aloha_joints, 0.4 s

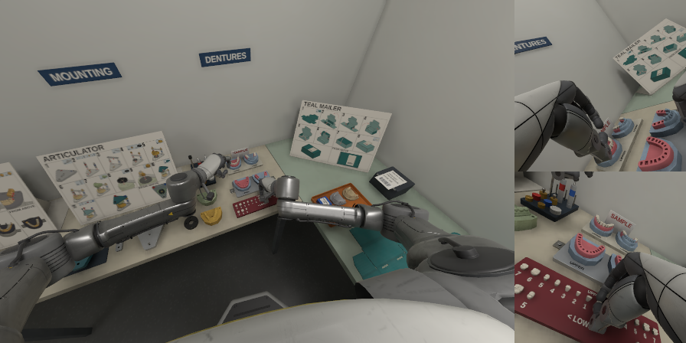R joints 26 43 -62 115 9 -63 73, 555 -137 853, 0 14 -99, 99 11 2, 0, tips 18 41 122, 19 60 124, 7 47 80, -11 43 71. L joints 41 41 -70 103 -18 -28 78, 645 1 981, 43 -37 -82, -62 54 -57, 0, tips 18 -39 122, 19 -63 124, 7 -47 80, -11 -43 71. Torso joints 830. Base. Head -12 48. Camera 132 -17 1527, 65 -14 -75, -21 -98 0
[0.718, 0.721, -1.220, 1.796, -0.315, -0.480, 1.357, 0.00, 0.018, -0.039, 0.122, 0.019, -0.063, 0.124, 0.007, -0.047, 0.080, -0.011, -0.043, 0.071, 0.453, 0.759, -1.076, 1.999, 0.163, -1.105, 1.274, 0.00, 0.018, 0.041, 0.122, 0.019, 0.060, 0.124, 0.007, 0.047, 0.080, -0.011, 0.043, 0.071, 0.830, 0.000, 0.000, 0.000, -0.216, 0.843]

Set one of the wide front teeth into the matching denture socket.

[0.718, 0.721, -1.220, 1.796, -0.315, -0.480, 1.357, 0.00, 0.017, -0.039, 0.123, 0.018, -0.062, 0.124, 0.007, -0.047, 0.080, -0.011, -0.044, 0.072, 0.453, 0.759, -1.076, 1.999, 0.163, -1.105, 1.274, 0.00, 0.018, 0.043, 0.121, 0.020, 0.058, 0.123, 0.007, 0.047, 0.078, -0.011, 0.044, 0.069, 0.830, 0.000, 0.000, 0.000, -0.216, 0.843]
